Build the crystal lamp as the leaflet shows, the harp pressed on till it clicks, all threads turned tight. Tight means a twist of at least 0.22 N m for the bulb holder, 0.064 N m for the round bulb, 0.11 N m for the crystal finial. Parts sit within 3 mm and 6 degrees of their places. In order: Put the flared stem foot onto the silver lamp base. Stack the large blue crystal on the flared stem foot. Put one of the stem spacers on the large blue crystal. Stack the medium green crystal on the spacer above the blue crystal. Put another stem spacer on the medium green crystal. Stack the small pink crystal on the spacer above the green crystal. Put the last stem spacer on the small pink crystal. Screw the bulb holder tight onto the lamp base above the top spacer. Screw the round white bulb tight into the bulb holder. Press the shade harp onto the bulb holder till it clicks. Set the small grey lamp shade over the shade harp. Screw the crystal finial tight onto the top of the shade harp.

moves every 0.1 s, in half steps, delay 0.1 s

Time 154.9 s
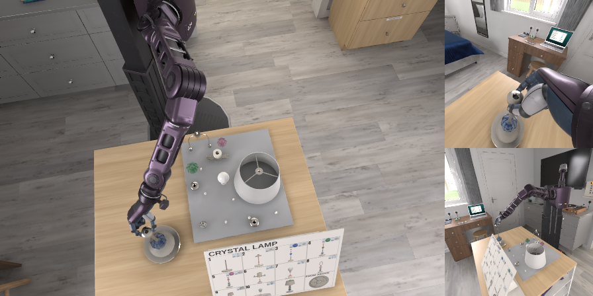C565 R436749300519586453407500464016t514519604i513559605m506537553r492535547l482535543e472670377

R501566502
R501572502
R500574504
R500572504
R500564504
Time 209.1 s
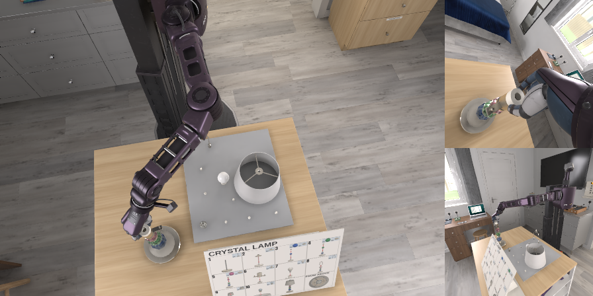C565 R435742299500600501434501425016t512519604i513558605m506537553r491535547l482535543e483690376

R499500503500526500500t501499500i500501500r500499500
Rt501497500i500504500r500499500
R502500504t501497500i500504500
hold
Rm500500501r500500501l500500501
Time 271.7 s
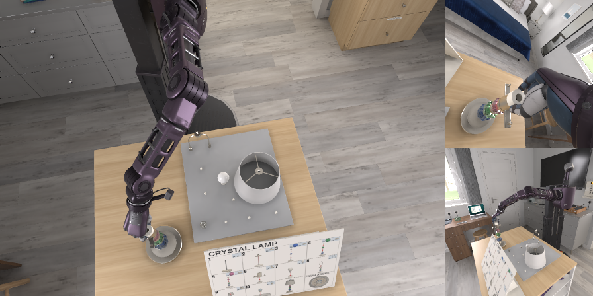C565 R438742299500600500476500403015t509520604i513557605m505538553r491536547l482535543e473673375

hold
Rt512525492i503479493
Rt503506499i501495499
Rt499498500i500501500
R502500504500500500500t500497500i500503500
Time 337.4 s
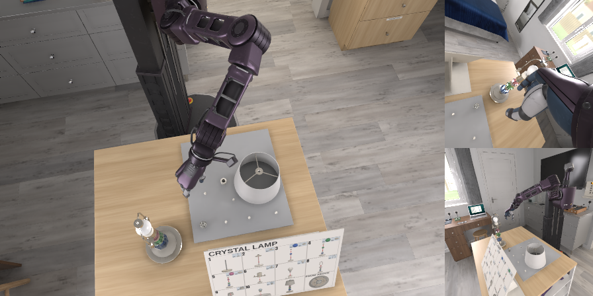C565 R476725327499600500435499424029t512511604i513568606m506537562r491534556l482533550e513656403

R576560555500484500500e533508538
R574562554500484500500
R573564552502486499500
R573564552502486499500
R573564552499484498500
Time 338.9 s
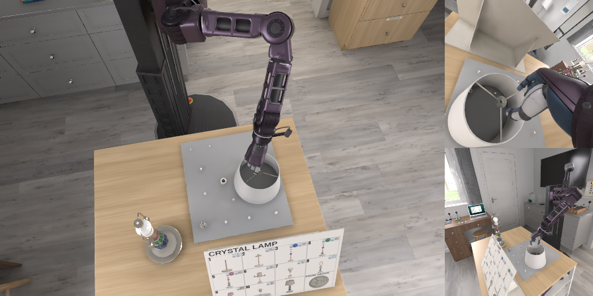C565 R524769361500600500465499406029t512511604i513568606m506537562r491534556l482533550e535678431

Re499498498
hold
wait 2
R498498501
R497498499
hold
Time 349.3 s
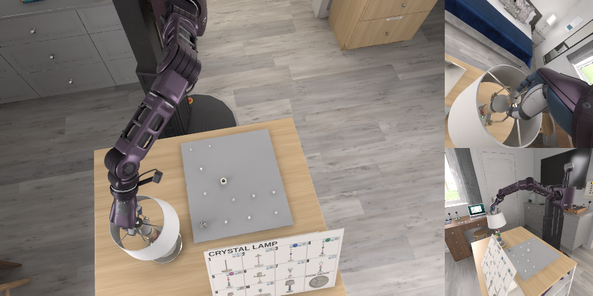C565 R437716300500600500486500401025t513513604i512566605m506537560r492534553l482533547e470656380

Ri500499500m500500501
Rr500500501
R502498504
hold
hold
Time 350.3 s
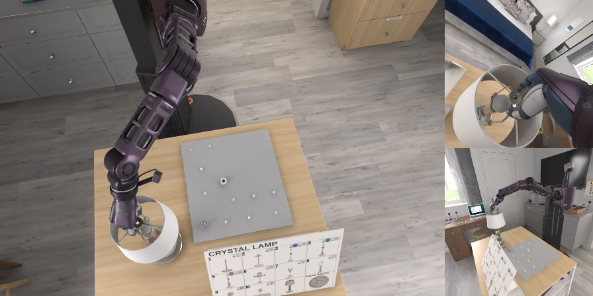C565 R437716300500600500487500401024t513514604i513564605m506537562r492534555l482532550e469656380

R531432513498508501500
R560440521498512501500
R589464529500514500500e577482531
R604492533500514500500e588492536
R603526536500514500500e592506534
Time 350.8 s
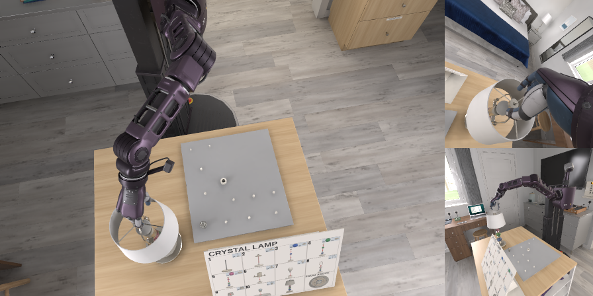C565 R448703303500600499480499402028t513511604i512567605m506537562r492534555l482532550e481651386

R591554539502514499500
R577576540502514499500
R563590539502514499500
R549596536500514500500
R540600534500514500500e538542508
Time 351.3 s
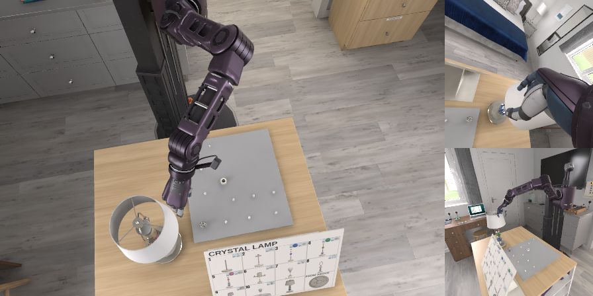C565 R470718312500600500467500406028t513511604i512567605m506537562r492534555l482532550e503656394

R532606530500514500500
R526610526501514497500
R517612521502514499500
R508612514500516500500e511574485
R495612504500516500500
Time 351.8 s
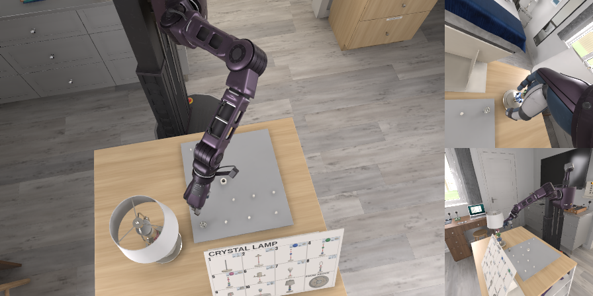C565 R478743319500600500456500410028t513511604i512567605m506537562r492534555l482532550e511670395

R486610497499514498500
R479604491499512498500
R478594489500512500500
R481582490500512500500
R484572493498510501500
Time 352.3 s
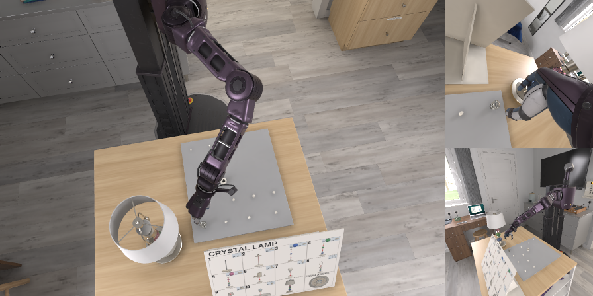C565 R475774318500600500444500417028t513511604i512567605m506537562r492534555l482532550e510694390

R491560495497508499500
R495548498499506498500
R498528501
hold
hold
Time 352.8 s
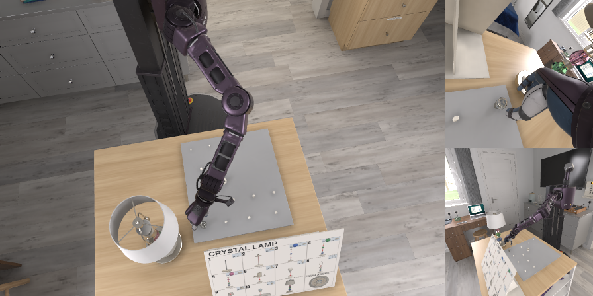C565 R473789316500600500438500421028t513511604i512567605m506537562r492534555l482532550e506711390

hold
hold
hold
R498498501
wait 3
R501520502t500504500i500497500
R502540499t501510499i501491499m500500499r500500499l500500499
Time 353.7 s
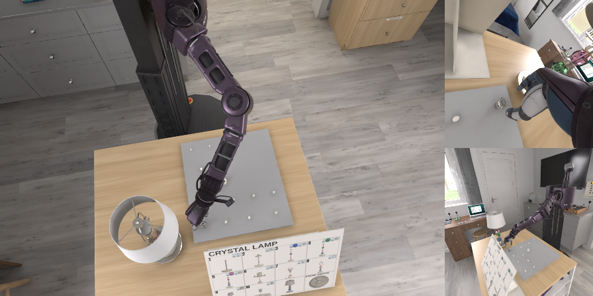C565 R473789316501600500439500421028t513511604i512567605m506537562r492534555l482532550e506711390

R502548499t500504500i500497500m499500500r500499500l500501500
R503542501t500499500l500500501
R502532504500500500500m500500501r500500501
R501524502t500504500i500495500
R500512500t500502500i500496500
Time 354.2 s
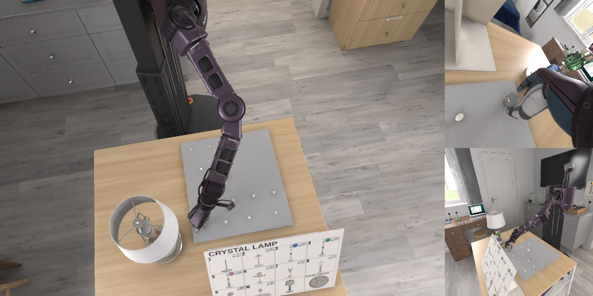C565 R474800316500600500439500421023t513515604i513564605m505537562r492533555l482533550e501722392

Rt500508499i501493499m500500499r500500499l500500499e491518506
R499498503t500504500i500496500m500499500r499500500
Rr499500500
Rt500501500i500499500
Rt500508498i501492498m500500498r500500499l501500499
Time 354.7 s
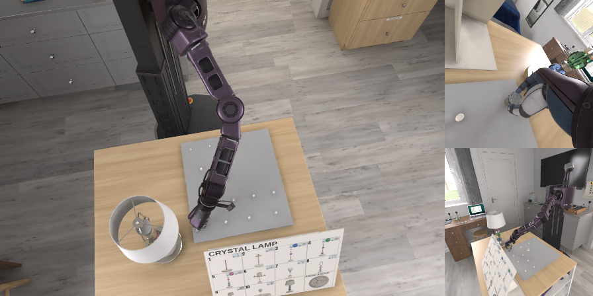C565 R474802316500600500439500421015t513520604i513558605m505536562r491534555l482533550e500725393

Rt501515496i502486496m500500497r501500497l501500498
Rt501516495i502485495
Rt501511497i501489497r500500499
Rt500503499i500497499m500500501r499500501l500500501
R499498503500498500500t500498500i500502500
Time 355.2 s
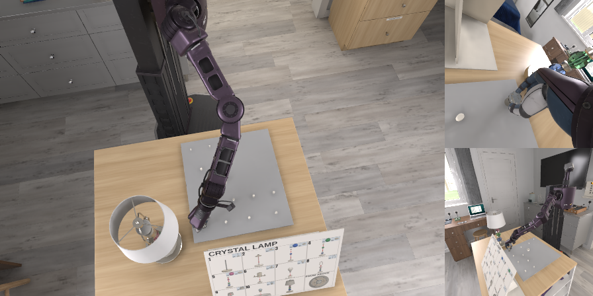C565 R474802316500600500439500421012t512522604i513556605m505536560r492534553l482533548e500725393

Rt500496500i500504500r500500502
Rt500495500i500506500m500500501r500500501
R501498502498498501500t501491501i500509501l500500501
R501494502t500493501m500500501r500500501
R499484503500500500500
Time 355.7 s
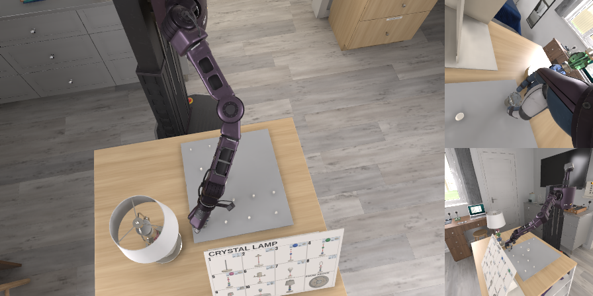C565 R474802316500600500440500420024t513514604i513564605m505536561r491534555l482533549e500725393

R497470503500502500500t500499500m500501501
R496458506500504500500
R496454506
R494456507
R494462507
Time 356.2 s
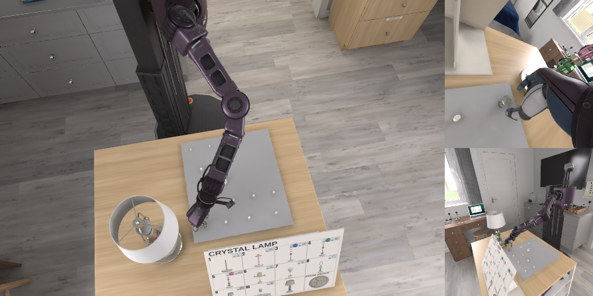C565 R473794316500600500438500421028t513511605i513567606m505537562r491534555l482533550e504719393

R498476505
R499490503
hold
hold
R502490510500484500500
R502484514500472500500e509466494
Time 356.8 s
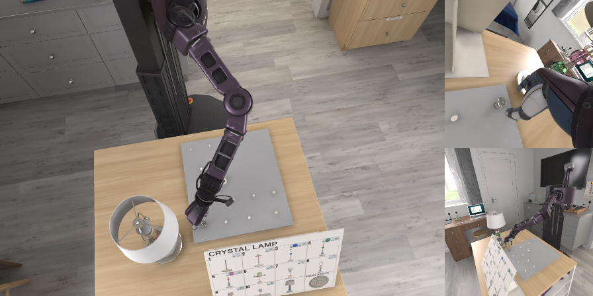C565 R472789316500600500438500421028t513511605i513567606m505537562r491534555l482533550e506715392

R497484508500466500500e503486497
R494490496500464500500
R496504491500464500500
R499514492500466500500
R501512497498478501500
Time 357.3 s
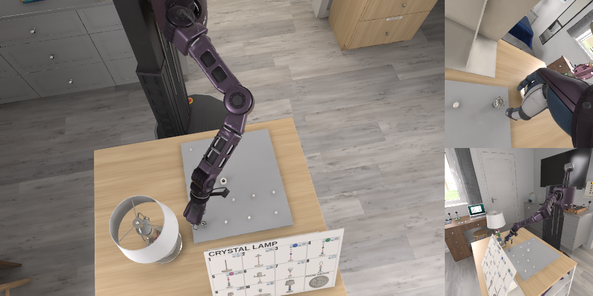C565 R472787317500600500463500407028t513511605i513567606m505537562r491534555l482533550e507713392

hold
hold
R499500503
R499504503t500501500i500499500
R501522502502500499500t500507499i500494499m500500499r500500499
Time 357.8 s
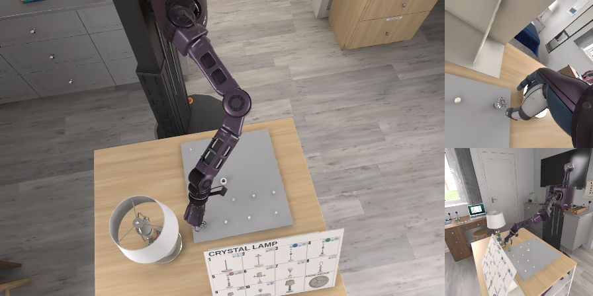C565 R472789316500600499473499404028t513511605i513567606m505537562r491534555l482533550e505716392

R505540502t500501500i500499500m500499500r501500500
R506546500t500508499i500493499m500500499r500500499
R504542500t500499500i500501500m500500501r500500501e479540506
R503534501e480540510
R503526503t500504500i500496500e484530509
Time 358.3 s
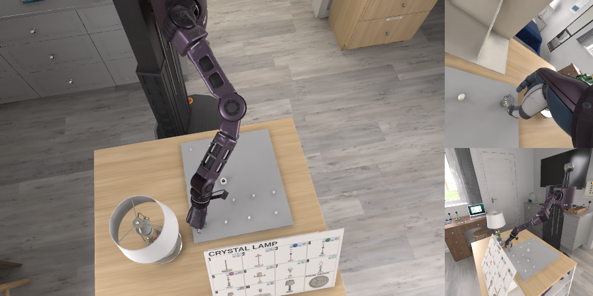C565 R473798316500600500473500404019t513517604i513561605m505537562r492534555l482533550e502722392

R502512504t500501500i500497500e489518505
R499504503500502500500t500507499i500493499m500500499r500500499e493514505
Rt500504500i500496500m499500500e495512504
R501498502500500500500
Rt500498501i500502501
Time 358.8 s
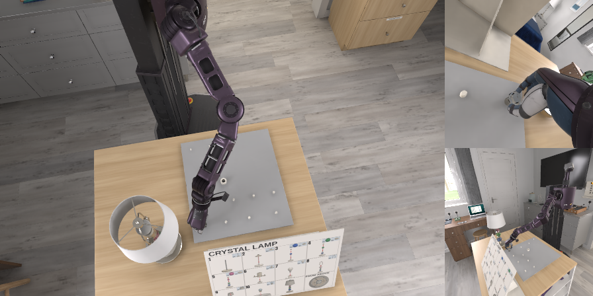C565 R474802316500600501472501404014t513520604i513558605m505537562r492534555l482533550e500728394

Rt500504499i500495499m500500499
Rt501511497i501488496m501500497r500500498l501500498
Rt501518495i502482494
R499494503m500500497r500500497
R499472503m500500497l501500498
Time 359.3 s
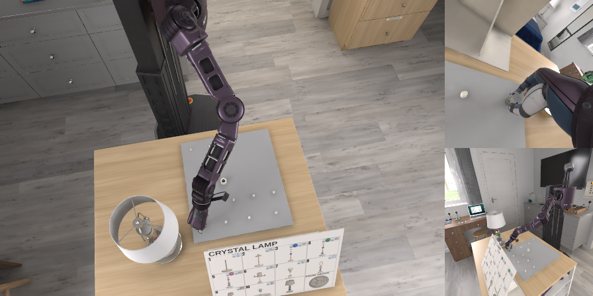C565 R474802316500600501472501404012t513522604i513555604m505537560r492533554l482533548e500728394

R499446503500498500500r500500498
R502424504500496500500m500500497r500500498l500500498
R502408504500494500500r500500498l500500498
R502398506500494500500
R503392507500492500500m500500498r500500498l500501498
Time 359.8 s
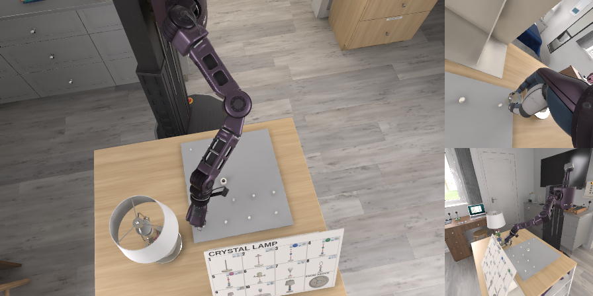C565 R474790316500600501474501403011t513522604i513555604m505537556r492533551l483533546e506721395

R506392509500492500500
R507390512500492500500
R510390515500492500500m500501499r500501499l500501499
R514392518500492500500e524438505
R515394520500492500500
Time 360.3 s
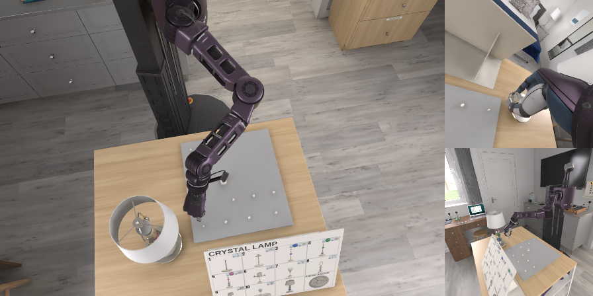C565 R476759318500600500482500402011t513522604i513555604m505537554r492533549l482534544e514707397

R513392521500492500500
R504392516500492500500m500500499r500501499l500501499
R493392509502492499500
R477396501502492499500
R464398491500492500500e471406477
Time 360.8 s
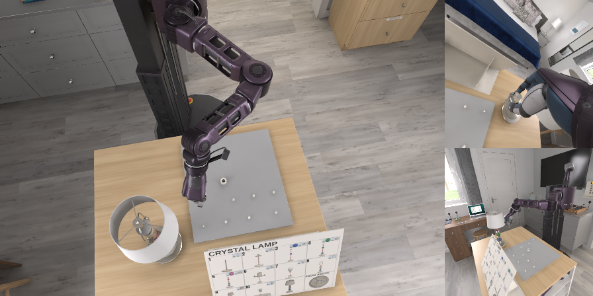C565 R478731322500600500489500401012t513522604i513555604m505538553r492535547l482535543e518692398

R452402483500492500500i502485496r499501500e456392472
R442408478500492500500e440396468
R432422470500492500500e424420462
R423434460500492500500e413434460
R419454455500494500500e405456457
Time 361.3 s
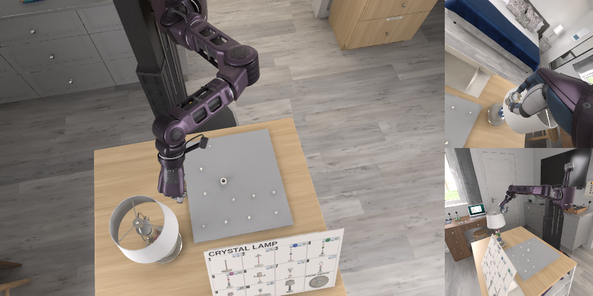C565 R465707316500600501496501400012t513522604i512555605m505537552r491536547l482535542e506668391

R420470452498494501500e405480457
R426486455498494501500e408500460
R434494460498494501500
R445502466497494499500
R454508471
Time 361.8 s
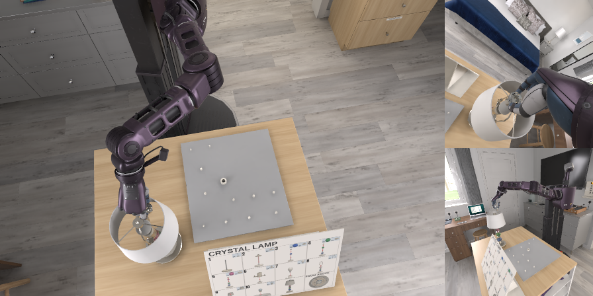C565 R445700304500600501502501400012t513522604i512555605m505537552r491536547l482535542e482663380

R468514480498498501500
R480518489498498501500
R492512497
R498504501
hold
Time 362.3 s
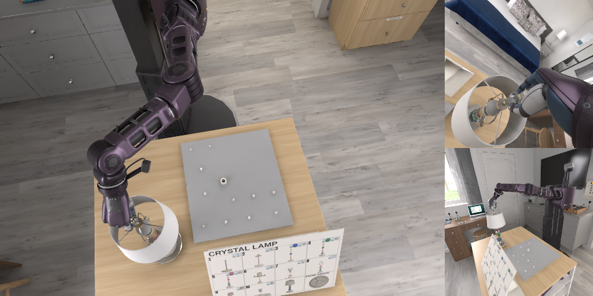C565 R437704299500600501505501400012t513522604i512555605m505537552r491536547l482535542e471667377

hold
hold
hold
R504498505
hold
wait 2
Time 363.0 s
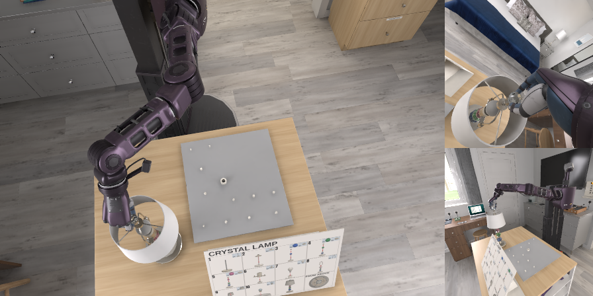C565 R437704299500600500504500400012t513522604i512555605m505537552r491536547l482535542e472667377

hold
R502504504
R502508504
R503510503
R502508504
R502508504
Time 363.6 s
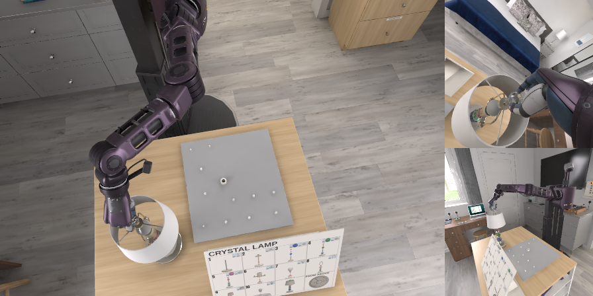C565 R437705299500600500504500400012t513522604i512555605m505537552r491536547l482535542e472667377

R502510504
R502510504
R502508504
R502504504
hold
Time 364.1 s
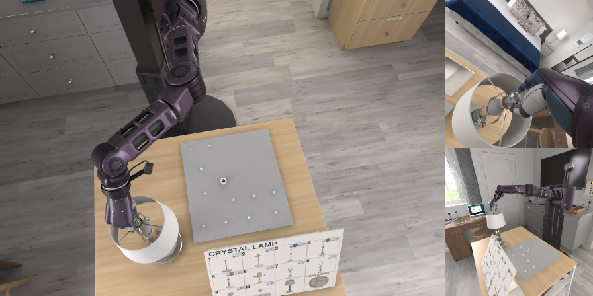C565 R437708299500600500504500400012t513522604i513555605m505537552r491536547l482535542e473668376

R501500502
Rt500516495
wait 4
R501500502500542500500
R501500502500584500500
R502500504501604502500
R502500504501606502500
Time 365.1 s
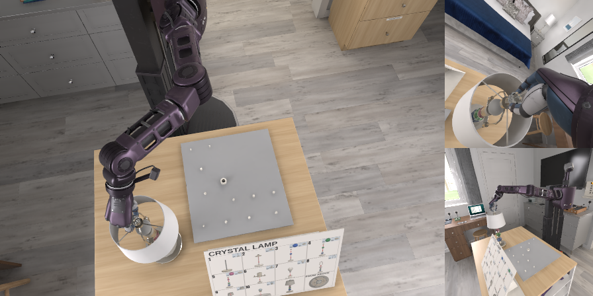C565 R437708299501600500485500401012t512522604i513555605m505537552r491536547l482535542e479670377

R501500502500608500500
R499500503500600500500t501512497i502488496e455522484
R499500503500566500500t501504499i501496499
R500500504497526499500t501499500i500501500
R500500504499506498500t501497500i500504500
